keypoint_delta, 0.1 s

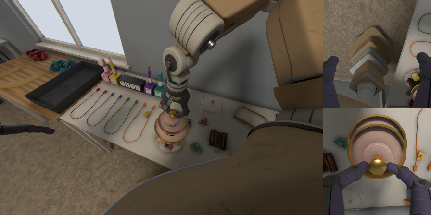R 48 371 261, 1 100 0, -87 0 50, 27, tips 0 -21 145, 0 22 145. L -340 291 70, 0 100 0, 20 0 98, 126, tips 0 75 146, 0 -74 147. Base. Head -29 52. Camera 612, 0 79 62, 100 0 0

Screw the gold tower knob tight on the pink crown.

R500492500520500489481501512t500483501i500516501 L500500500t500500500i500500500 B500500500
